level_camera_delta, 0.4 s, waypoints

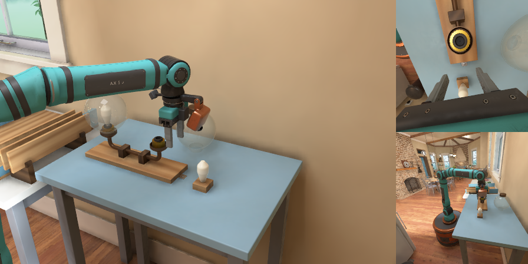R -79 553 1069, 0 100 1, 42 -1 91, 64. Base. Camera 698, 0 44 90, 100 1 0

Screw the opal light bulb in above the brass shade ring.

R548511467500433500503 B500500500
